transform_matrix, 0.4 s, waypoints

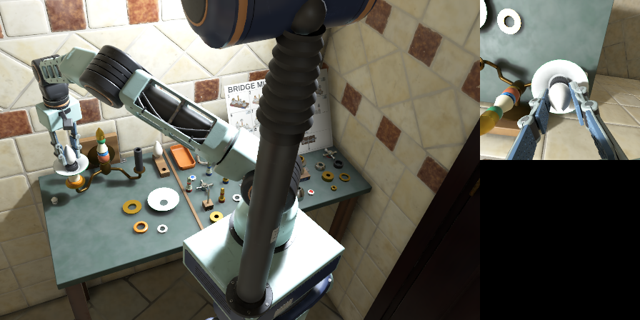R 637 196 183, 1 0 -100, -15 99 0, 33. Base. Camera -355 473 1049, 53 -52 -67, -64 -76 9
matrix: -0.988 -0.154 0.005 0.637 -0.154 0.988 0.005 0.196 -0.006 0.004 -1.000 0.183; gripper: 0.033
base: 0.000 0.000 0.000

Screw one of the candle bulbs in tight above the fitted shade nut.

matrix: -0.946 -0.326 0.004 0.637 -0.325 0.946 0.005 0.196 -0.006 0.004 -1.000 0.182; gripper: 0.048
